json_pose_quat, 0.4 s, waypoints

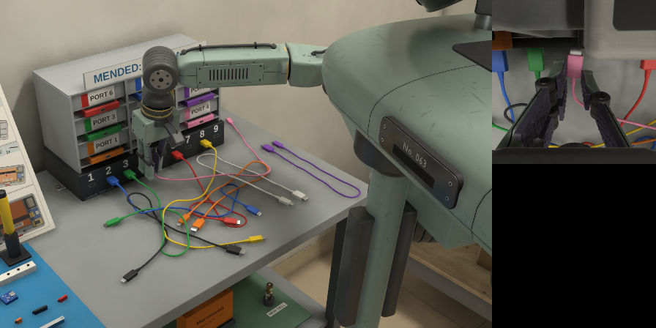R 724 296 46, 19 8 -98, 37 -93 0, 16. Base. Camera -392 491 737, 80 -29 -52, -33 -94 2
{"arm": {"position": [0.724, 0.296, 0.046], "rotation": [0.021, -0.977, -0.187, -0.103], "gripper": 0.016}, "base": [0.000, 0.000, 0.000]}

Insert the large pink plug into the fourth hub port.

{"arm": {"position": [0.734, 0.300, 0.045], "rotation": [0.022, -0.977, -0.186, -0.105], "gripper": 0.000}}
